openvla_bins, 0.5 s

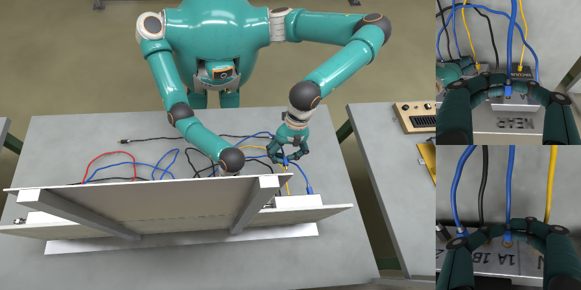R 23 190 876, -7 64 77, 99 -7 16, 8, tips 0 -14 131, 12 10 131, -12 12 132. L 204 46 768, -2 70 71, 100 -3 5, 9, tips 0 14 129, 12 -10 130, -12 -14 131. Base. Camera 931, 3 -44 -90

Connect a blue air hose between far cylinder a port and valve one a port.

128 133 125 128 128 128 0 128 132 125 128 125 126 128 124 126 128 128 128 128 128 128 0 128 128 128 128 128 128 128 128 128 128 128 128
